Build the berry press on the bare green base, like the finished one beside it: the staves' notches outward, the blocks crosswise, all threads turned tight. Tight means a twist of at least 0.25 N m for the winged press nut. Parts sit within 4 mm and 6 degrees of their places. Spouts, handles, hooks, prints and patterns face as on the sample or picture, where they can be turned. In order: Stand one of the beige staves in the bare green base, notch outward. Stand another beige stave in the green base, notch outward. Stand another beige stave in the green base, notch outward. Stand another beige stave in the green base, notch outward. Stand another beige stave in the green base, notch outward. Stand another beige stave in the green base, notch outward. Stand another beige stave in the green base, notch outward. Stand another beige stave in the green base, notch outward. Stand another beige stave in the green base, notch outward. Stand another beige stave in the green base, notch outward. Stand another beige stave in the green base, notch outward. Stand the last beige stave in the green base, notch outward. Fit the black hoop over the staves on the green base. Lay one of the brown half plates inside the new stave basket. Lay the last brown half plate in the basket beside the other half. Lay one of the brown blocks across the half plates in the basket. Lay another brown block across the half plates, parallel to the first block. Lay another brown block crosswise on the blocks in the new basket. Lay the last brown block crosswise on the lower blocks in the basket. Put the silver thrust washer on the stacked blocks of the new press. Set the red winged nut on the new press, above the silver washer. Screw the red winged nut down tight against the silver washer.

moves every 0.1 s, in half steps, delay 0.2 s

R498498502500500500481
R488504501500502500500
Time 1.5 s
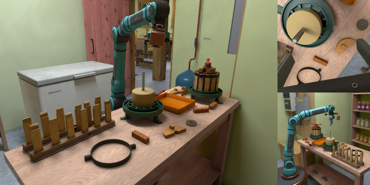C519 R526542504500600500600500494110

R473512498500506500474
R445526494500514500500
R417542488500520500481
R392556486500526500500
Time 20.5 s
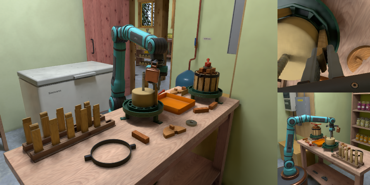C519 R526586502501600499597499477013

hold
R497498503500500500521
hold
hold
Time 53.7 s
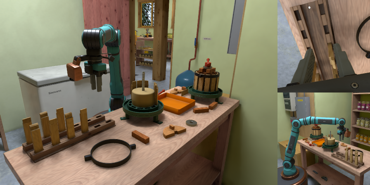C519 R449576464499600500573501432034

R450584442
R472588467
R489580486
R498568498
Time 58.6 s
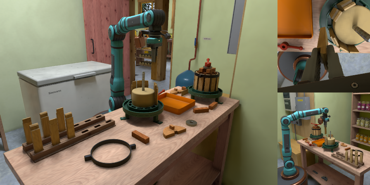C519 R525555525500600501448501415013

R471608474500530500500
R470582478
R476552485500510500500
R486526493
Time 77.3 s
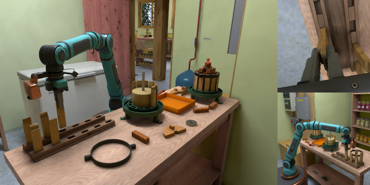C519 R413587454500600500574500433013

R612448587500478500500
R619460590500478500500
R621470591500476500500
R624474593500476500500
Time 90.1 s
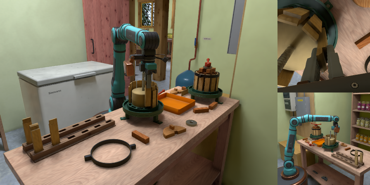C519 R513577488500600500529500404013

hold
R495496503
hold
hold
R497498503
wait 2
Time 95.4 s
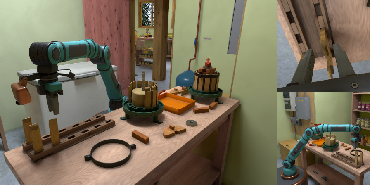C519 R414589425500600500572500431034

R500556500
R502534502
R502516502
hold
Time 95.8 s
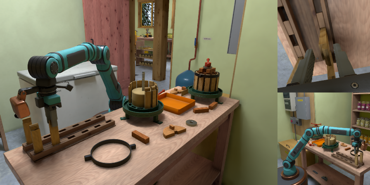C519 R413599424500600500573500432034

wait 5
R504496501
hold
hold
hold
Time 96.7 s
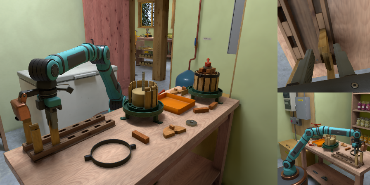C519 R413600424500600500573500432034

hold
R500498502500500500466
hold
hold
hold
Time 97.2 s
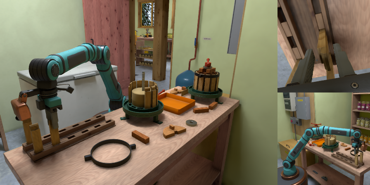C519 R414600424500600500573500432018

R502488502
R502472502
R503448503
R506426507500498500500
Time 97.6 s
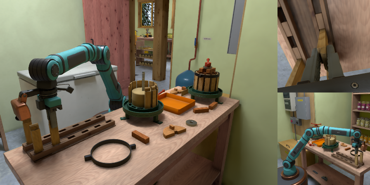C519 R414599424500600500573500432013

R519414522500492500500
R543412544500482500500
R567420567500472500500
R586432587500464500500
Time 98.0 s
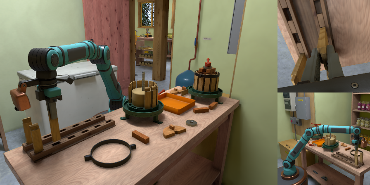C519 R416587426500600500576500434013

R596448599500460500500
R604460603500458500500
R605468607500458500500
R605474607500458500500
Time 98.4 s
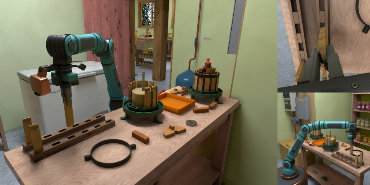C519 R430578441500600500588500452013

R605478607500458500500
R605482609500458500500
R607484607500458500500
R605488609500458500500
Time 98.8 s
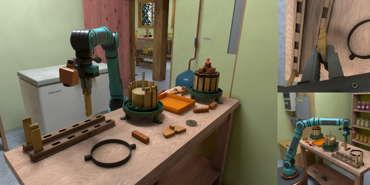C519 R447574458499600500596501474013

R607490609500458500500
R605492609500458500500
R605496607500458500500
R605500607502458500500
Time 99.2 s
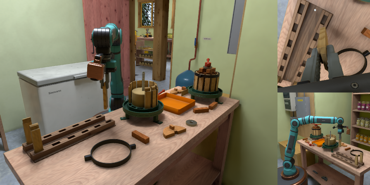C519 R462573473499600499600501494013

R602506606502460500500
R597512601502462500500
R581516586502470498500
R562518564500480498500
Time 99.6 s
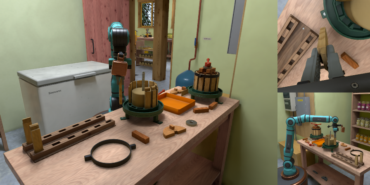C519 R481574492498600500598502520013

R538516541500490498500
R519510522
hold
hold
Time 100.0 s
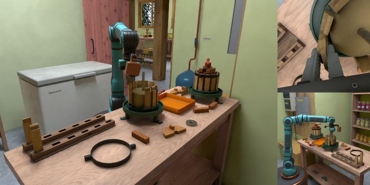C519 R489577500499600499596501529013

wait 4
R496496501
hold
hold
hold
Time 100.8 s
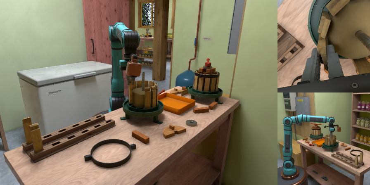C519 R490577500499600499596501529013

R498498502
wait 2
R498506502
R500516502
R500526502
R500532502
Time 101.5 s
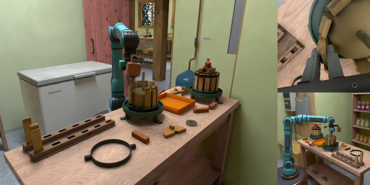C519 R489578500499600499596501529013

R498532502
R498530502
R498526502
R498520502
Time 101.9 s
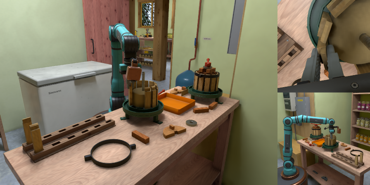C519 R490583500499600499596501529013

hold
hold
R498500502
hold
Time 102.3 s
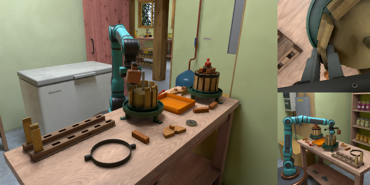C519 R490586500499600499596501529013

hold
R498500502500500500521
hold
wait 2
R500488502
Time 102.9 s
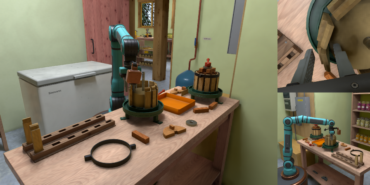C519 R489587500499600500596501529034

R500470502
R498448500
R493426497
R478420483500506500500
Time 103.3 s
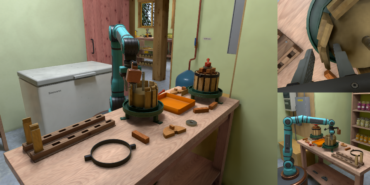C519 R490585500499600500596501529034

R456420459500514500500
R431434432500522500500
R412450413500530500500
R400466402500534500500
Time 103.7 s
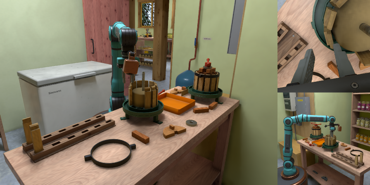C519 R484571495499600499597501523034

R394478397500536500500
R392488394500536500500
R392496394500536500500
R392500394500536500500
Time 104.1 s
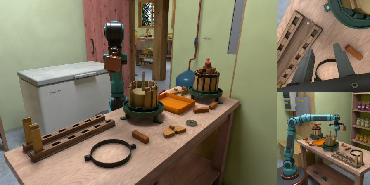C519 R468567479500600500600500504034

R392504394500536502500
R392508394498534502500
R392512394498534502500
R392514395498536500500
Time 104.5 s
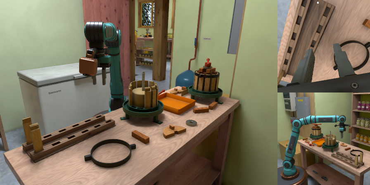C519 R451567461500600500599500484034

R392516395500536500500
R394520395500536500500
R394524395500536500500
R396528395498536500500
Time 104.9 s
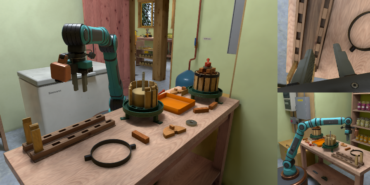C519 R433570444500600500594500465034

R396532397498536500500
R397540398500534500500
R399548400500534500500
R408560410500532500500
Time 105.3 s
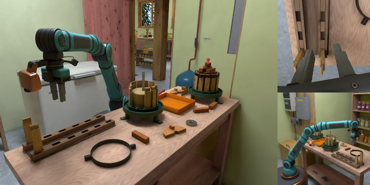C519 R417575426500600500585500447034

R425572425500528502500
R447580448500520502500
R471586472
R490580490
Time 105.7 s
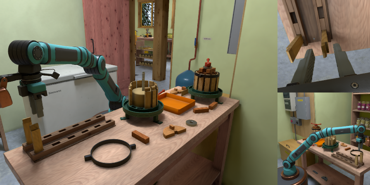C519 R404585414500600500576500434034

R500568500
R502548502
R502526502
hold
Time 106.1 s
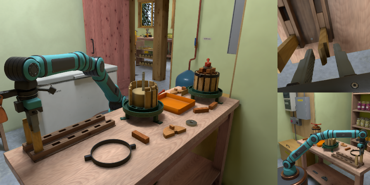C519 R401599411500600501573501432034

hold
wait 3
R505496503
hold
hold
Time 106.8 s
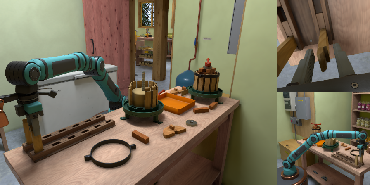C519 R401600411500600500574500432034

hold
hold
R502498502500500500466
hold
hold
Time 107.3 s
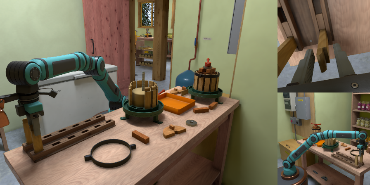C519 R402600411500600500574500432026

hold
R501488504
R501472504
R503450503
R505428505498502500500
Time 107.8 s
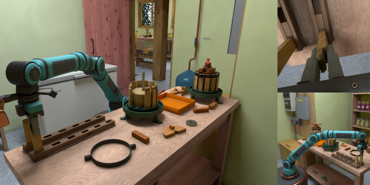C519 R402600411500600500574500432013

R520416516498506500500
R543414533500514500500
R572422553500522500500
R594434571500528500500
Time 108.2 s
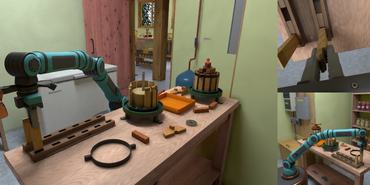C519 R402591412500600500573500431013

R607450580500532500500
R612460585500534500500
R614468587500534500500
R617474588500536500500
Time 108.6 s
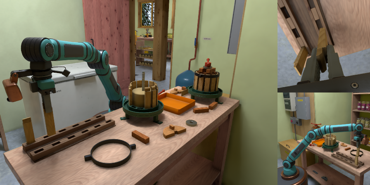C519 R415580421500600500563500422013

R617478590500536500500
R617480590500536500500
R617484590500534500500
R617486590500534500500
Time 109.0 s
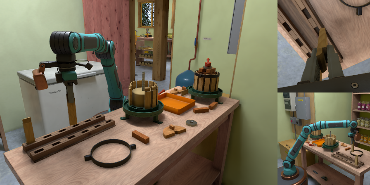C519 R434576435500600500546500411013

R617488590500534498500
R615488591500536498500
R615490591500536498500
R617492590500534500500
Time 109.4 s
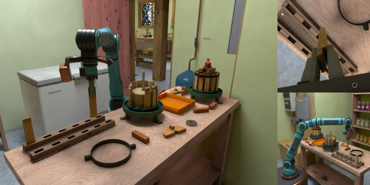C519 R455574451499600499525500403013

R617494590500534500500
R617496588500534500500
R615500589500536498500
R615502589500536498500
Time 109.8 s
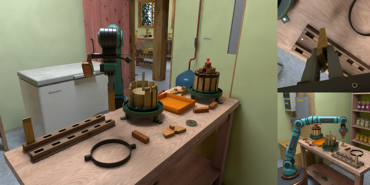C519 R474573465499600499506499400013

R612508587500534498500
R605514583502530498500
R588518570502524500500
R565518553
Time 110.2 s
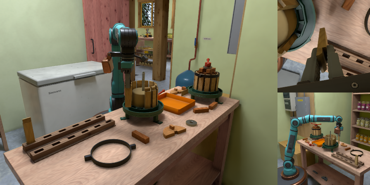C519 R490574477499600499488499401013

R543514533
R521508518500502498500
hold
hold
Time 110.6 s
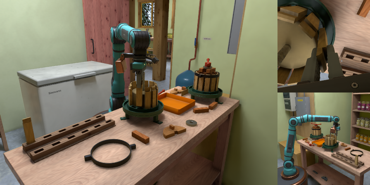C519 R503577487499600499478499403013

hold
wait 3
R495496503
hold
hold
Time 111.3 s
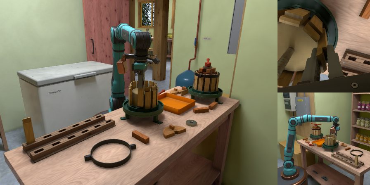C519 R504577488500600499478499403013

hold
R498498500
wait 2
R498506502
R498514502
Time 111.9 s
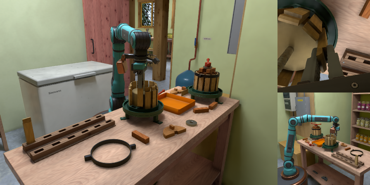C519 R503578488500600499478499403013

R498526502
R498532502
R498534502
R498530502
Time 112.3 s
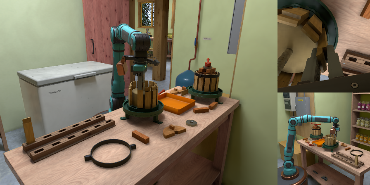C519 R503580488500600499478499403013

R498526502
R498518502
R498510502
hold
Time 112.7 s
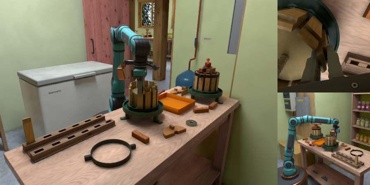C519 R503586488500600499478499403013

hold
R498500500500500500521
hold
hold
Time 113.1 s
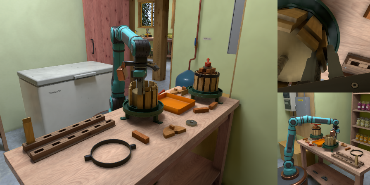C519 R503587488500600499478499403018

hold
R498494502
R498480502
R497462503
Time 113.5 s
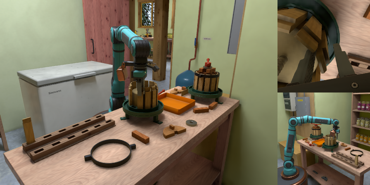C519 R503587488500600499478499403034

R494438501
R487422497500498500500
R463418484500492500500
R435424468500484500500
